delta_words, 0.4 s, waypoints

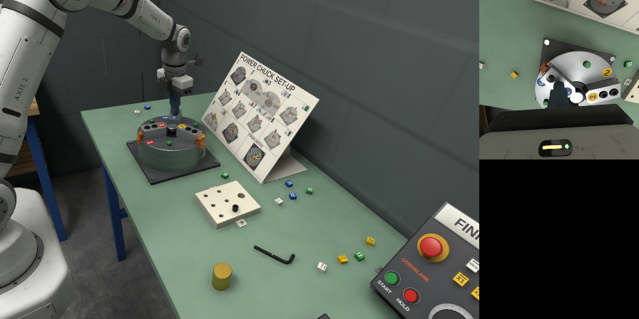R -148 477 911, 0 100 1, 78 0 -63, 0. Base. Camera 1474, 7 58 81, 99 -12 0

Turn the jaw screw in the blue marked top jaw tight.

R right 1 down 9 near 1 cw 52 open 1 B500500500
